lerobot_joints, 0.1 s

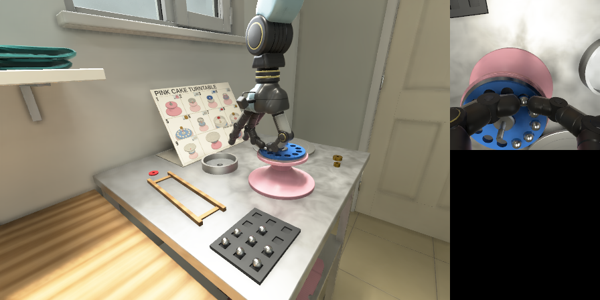R joints -12 41 -10 112 15 28 -8, 665 37 109, 0 0 -100, 100 -2 0, 9, tips 0 -18 158, 30 111 168, 0 13 161, -30 111 168. Torso joints 635. Base. Camera 311 463 315, 73 -58 -35, -63 -77 -4
{"j1.pos": -11.6, "j2.pos": 41.0, "j3.pos": -10.2, "j4.pos": 112.4, "j5.pos": 14.7, "j6.pos": 27.8, "j7.pos": -8.1, "grip.pos": 6, "thumb_x.pos": 0.0, "thumb_y.pos": -18.5, "thumb_z.pos": 157.8, "index_x.pos": 30.3, "index_y.pos": 110.9, "index_z.pos": 167.8, "middle_x.pos": 0.0, "middle_y.pos": 13.4, "middle_z.pos": 160.6, "ring_x.pos": -30.3, "ring_y.pos": 110.9, "ring_z.pos": 167.8, "t1.pos": 634.7, "forward.pos": 0.0, "left.pos": 0.0, "turn_left.pos": 0.0}

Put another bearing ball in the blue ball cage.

{"j1.pos": -12.0, "j2.pos": 39.8, "j3.pos": -10.3, "j4.pos": 112.8, "j5.pos": 14.1, "j6.pos": 28.4, "j7.pos": -8.3, "grip.pos": 8, "thumb_x.pos": 0.0, "thumb_y.pos": -20.5, "thumb_z.pos": 157.8, "index_x.pos": 30.3, "index_y.pos": 110.8, "index_z.pos": 167.8, "middle_x.pos": 0.0, "middle_y.pos": 15.4, "middle_z.pos": 160.6, "ring_x.pos": -30.3, "ring_y.pos": 110.8, "ring_z.pos": 167.8, "t1.pos": 634.8, "forward.pos": 0.0, "left.pos": 0.0, "turn_left.pos": 0.0}
